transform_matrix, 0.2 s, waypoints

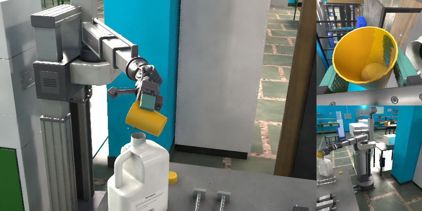R 456 -703 332, 15 -95 -27, -29 22 -93, 66. Base. Camera 684 -1627 773, -18 90 -39, 98 21 2
matrix: -0.946 -0.288 0.150 0.456 -0.218 0.222 -0.950 -0.703 0.240 -0.932 -0.273 0.332; gripper: 0.066
base: 0.000 0.000 0.000

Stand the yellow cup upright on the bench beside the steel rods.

matrix: -0.849 -0.508 0.142 0.458 -0.260 0.167 -0.951 -0.701 0.460 -0.845 -0.274 0.332; gripper: 0.064
base: 0.000 0.001 0.000
